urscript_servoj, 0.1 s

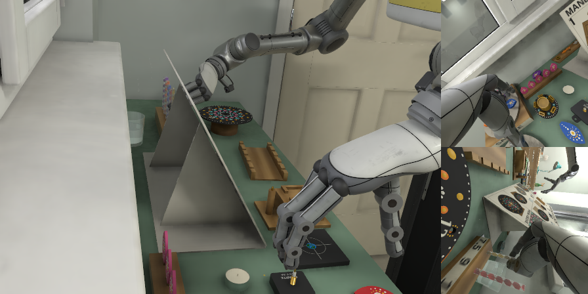R joints -3 45 -23 112 71 -27 -104, 561 -276 105, 85 7 -52, -7 100 2, 0, tips 17 39 134, 18 59 135, 7 47 71, -11 45 64. L joints -15 41 9 131 36 -76 16, 434 468 199, 0 0 -100, -100 0 0, 104, tips 9 10 133, 25 -112 135, 6 -113 135, -11 -113 131. Torso joints 845. Base. Camera 647 840 463, -18 -91 -38, -98 16 9
servoj([-0.0500, 0.7824, -0.4009, 1.9599, 1.2394, -0.4630, -1.8178]) # right
rq_move(255) # right
set_thumb([0.017, 0.039, 0.134]) # right
set_index([0.018, 0.059, 0.135]) # right
set_middle([0.007, 0.047, 0.071]) # right
set_ring([-0.011, 0.045, 0.064]) # right
servoj([-0.2680, 0.7124, 0.1645, 2.2893, 0.6278, -1.3280, 0.2844]) # left
rq_move(0) # left
set_thumb([0.009, 0.010, 0.133]) # left
set_index([0.025, -0.112, 0.135]) # left
set_middle([0.006, -0.113, 0.135]) # left
set_ring([-0.011, -0.113, 0.131]) # left
set_torso([0.845])
set_base([0.000, 0.000, 0.0000])

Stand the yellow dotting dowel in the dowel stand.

servoj([-0.0439, 0.7807, -0.4169, 1.9312, 1.2701, -0.4445, -1.8579]) # right
set_thumb([0.017, 0.041, 0.134]) # right
set_index([0.018, 0.057, 0.135]) # right
set_middle([0.007, 0.047, 0.072]) # right
set_ring([-0.011, 0.045, 0.063]) # right
set_base([0.000, 0.000, 0.0001])
